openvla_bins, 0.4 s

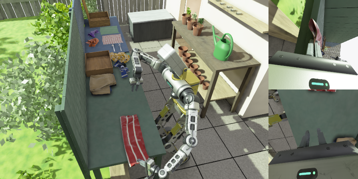R 3 4 1708, -14 78 61, -93 11 -36, 26. L 36 517 1380, -75 -18 64, -9 -92 -38, 3. Base. Camera 2112, -3 -75 -66

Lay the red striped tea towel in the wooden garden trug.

128 128 128 128 128 128 61 127 124 126 124 129 128 2 128 128 128
